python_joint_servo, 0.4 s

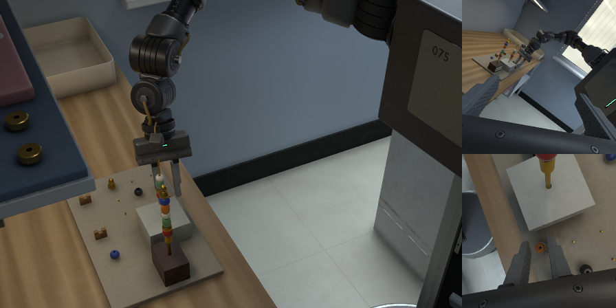R joints 98 63 -123 102 -44 13 -125, 489 -382 47, 11 40 -91, 96 -28 0, 25. L joints 11 53 26 136 -63 40 -79, 351 246 335, 12 -99 -12, -93 -15 34, 110. Torso joints 738. Camera 915 523 972, -41 -65 -64, -84 54 0
right.servo_j([1.708, 1.106, -2.149, 1.783, -0.766, 0.219, -2.176])
right.gripper.move(0.025)
left.servo_j([0.186, 0.921, 0.457, 2.378, -1.092, 0.707, -1.383])
left.gripper.move(0.110)
torso.move(0.738)

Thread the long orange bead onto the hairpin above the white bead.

right.servo_j([1.642, 1.100, -2.117, 1.759, -0.748, 0.202, -2.196])
left.servo_j([0.185, 0.921, 0.458, 2.378, -1.092, 0.707, -1.383])
